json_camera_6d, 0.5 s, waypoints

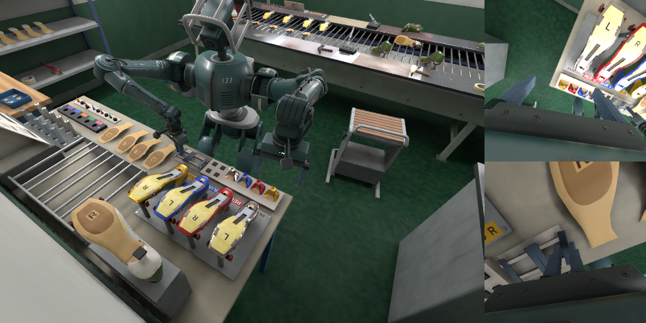R -301 -51 1133, -3 69 72, -70 -53 48, 15. L 102 37 649, -3 69 72, -94 -27 22, 110. Base. Camera 1620, 3 -69 -72
{"right": {"position": [-0.301, -0.051, 1.133], "rotation": [-0.713, 0.492, -0.500, -0.701, -0.530, 0.478], "gripper": 0.015}, "left": {"position": [0.102, 0.037, 0.649], "rotation": [-0.349, 0.673, -0.652, -0.937, -0.271, 0.223], "gripper": 0.110}, "base": [0.000, 0.000, 0.000]}

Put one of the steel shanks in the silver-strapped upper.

{"right": {"position": [-0.301, -0.065, 1.116], "rotation": [-0.713, 0.492, -0.500, -0.701, -0.530, 0.478], "gripper": 0.000}, "left": {"position": [0.102, 0.037, 0.649], "rotation": [-0.350, 0.673, -0.652, -0.936, -0.271, 0.222], "gripper": 0.110}, "base": [0.000, 0.000, 0.000]}
